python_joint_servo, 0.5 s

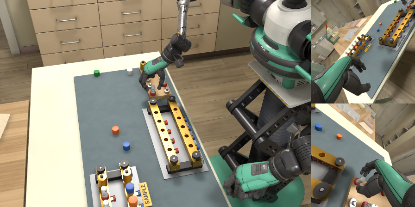R joints 86 67 -103 129 33 -72 91, 448 -219 67, 2 -1 -100, 97 -25 3, 34, tips 16 22 125, 23 71 126, 6 72 126, -10 40 66, -21 39 60. L joints 100 102 -96 112 105 -54 -28, 417 419 170, 0 -1 -100, -85 53 0, 42, tips 15 -18 124, 24 -75 126, 6 -75 125, -9 -40 66, -21 -39 60. Torso joints 263. Base. Camera 821 857 945, -26 -72 -65, -94 34 0
right.servo_j([1.500, 1.165, -1.797, 2.249, 0.568, -1.265, 1.583])
right.gripper.move(0.034)
right.move_thumb(0.016, 0.022, 0.125)
right.move_index(0.023, 0.071, 0.126)
right.move_middle(0.006, 0.072, 0.126)
right.move_ring(-0.010, 0.040, 0.066)
right.move_little(-0.021, 0.039, 0.060)
left.servo_j([1.747, 1.782, -1.681, 1.948, 1.832, -0.949, -0.482])
left.gripper.move(0.042)
left.move_thumb(0.015, -0.018, 0.124)
left.move_index(0.024, -0.075, 0.126)
left.move_middle(0.006, -0.075, 0.125)
left.move_ring(-0.009, -0.040, 0.066)
left.move_little(-0.021, -0.039, 0.060)
torso.move(0.263)
base.move(0.000, 0.000, 0.000)

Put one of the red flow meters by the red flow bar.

right.servo_j([1.469, 1.154, -1.809, 2.227, 0.532, -1.245, 1.601])
right.gripper.move(0.020)
right.move_thumb(0.015, 0.030, 0.124)
right.move_index(0.023, 0.065, 0.125)
right.move_middle(0.006, 0.065, 0.125)
right.move_ring(-0.010, 0.040, 0.067)
right.move_little(-0.022, 0.039, 0.059)
left.gripper.move(0.041)
left.move_index(0.023, -0.074, 0.126)
